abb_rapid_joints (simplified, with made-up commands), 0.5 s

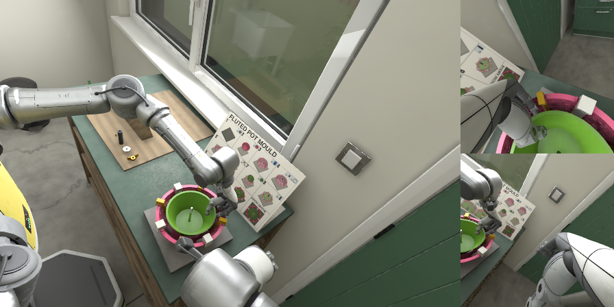R joints 59 125 -51 113 -69 56 -167, 448 -462 334, 0 0 -100, 100 0 0, 104, tips 9 -10 133, 25 112 135, 6 113 135, -11 113 131. L joints 103 6 -92 66 105 -63 47, 596 -228 112, -45 14 -88, -73 52 45, 8, tips 15 -31 134, 18 -62 132, 7 -48 74, -11 -44 67. Torso joints 652. Base. Camera 237 -513 867, 55 46 -70, 77 -60 22
T_ROB_R: MoveAbsJ [59.5,124.5,-51.0,113.5,-69.1,55.9,-167.0], v10, fine, tool0;
T_ROB_R: g_MoveTo 103.7;
T_ROB_R: Set_thumb [8.8,-10.0,133.1];
T_ROB_R: Set_index [24.9,112.3,134.9];
T_ROB_R: Set_middle [6.5,112.7,135.3];
T_ROB_R: Set_ring [-11.4,113.1,131.3];
T_ROB_L: MoveAbsJ [103.4,6.1,-91.5,66.5,105.5,-62.5,46.8], v10, fine, tool0;
T_ROB_L: g_MoveTo 7.6;
T_ROB_L: Set_thumb [15.4,-31.0,133.7];
T_ROB_L: Set_index [17.6,-62.0,132.4];
T_ROB_L: Set_middle [7.1,-47.6,73.6];
T_ROB_L: Set_ring [-10.9,-43.6,67.0];
Set_torso [652.0];
Set_base [0.0,0.0,0.0];

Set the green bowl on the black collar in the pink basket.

T_ROB_R: MoveAbsJ [59.4,124.3,-51.1,113.2,-69.1,55.9,-167.1], v10, fine, tool0;
T_ROB_R: Set_middle [6.5,112.7,135.4];
T_ROB_L: MoveAbsJ [104.1,3.9,-89.1,60.0,106.9,-66.2,43.0], v60, fine, tool0;
T_ROB_L: g_MoveTo 16.8;
T_ROB_L: Set_thumb [15.8,-31.6,134.4];
T_ROB_L: Set_index [14.2,-83.3,136.2];
T_ROB_L: Set_middle [6.2,-46.6,80.1];
T_ROB_L: Set_ring [-10.9,-43.6,70.8];
